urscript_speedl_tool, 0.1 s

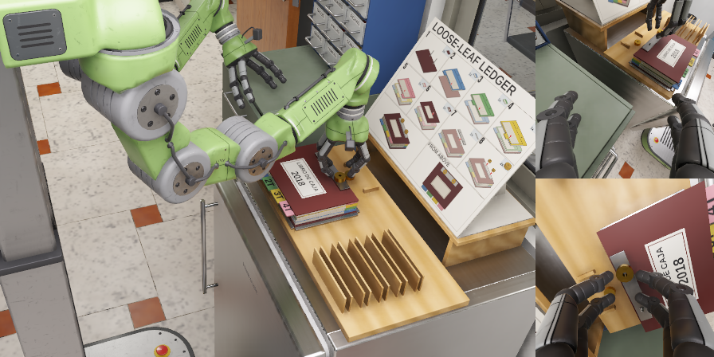R 211 927 1133, -1 100 0, -100 -1 1, 30, tips 18 -23 146, 18 23 146, -18 22 146, -18 -23 146. L 30 895 1386, 56 69 -46, -54 -12 -83, 126, tips 18 74 147, 18 -74 147, -18 -74 147, -18 74 147. Base. Camera 1015, 3 65 76, 100 -5 0

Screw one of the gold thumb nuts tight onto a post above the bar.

speedl(in_tool([0.003, 0.036, 0.005, 0.01, 0.02, -2.08]), a=5) # right
rq_move(196) # right
set_thumb([0.000, 0.000, 0.000]) # right
set_index([0.000, 0.000, 0.000]) # right
set_middle([0.000, 0.000, 0.000]) # right
set_ring([0.000, 0.000, 0.000]) # right
speedl(in_tool([0.000, 0.000, 0.000, 0.00, 0.00, 0.00]), a=5) # left
rq_move(0) # left
set_thumb([0.000, 0.000, 0.000]) # left
set_index([0.000, 0.000, 0.000]) # left
set_middle([0.000, 0.000, 0.000]) # left
set_ring([0.000, 0.000, 0.000]) # left
set_base([0.000, 0.000, 0.00])
